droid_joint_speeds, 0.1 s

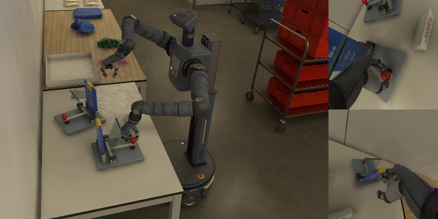R joints 121 3 -99 86 84 -95 104, 537 50 1113, 2 0 -100, 91 -42 2, 30, tips 15 24 124, 24 69 125, 6 69 125, -10 40 66, -21 39 60. L joints 91 73 -102 104 87 -63 3, 477 365 878, -30 17 -94, -82 46 34, 27, tips 15 -27 124, 24 -70 125, 6 -67 124, -10 -43 56, -22 -42 51. Torso joints 654. Base. Camera 784 1660 1986, -29 -78 -56, -95 31 5

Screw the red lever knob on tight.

[0.02, 0.00, 0.01, 0.00, 0.01, -0.01, -0.01, 0.69, 0.000, 0.000, 0.000, 0.000, 0.000, 0.000, 0.000, 0.000, 0.000, 0.000, 0.000, 0.000, 0.000, 0.000, 0.000, -0.01, -0.12, 0.02, -0.19, 0.60, -0.17, -2.30, 0.88, 0.000, 0.000, 0.000, 0.000, 0.000, 0.000, 0.000, 0.000, 0.000, 0.000, 0.000, 0.000, 0.000, 0.000, 0.000, -0.009, 0.000, 0.000, 0.00]
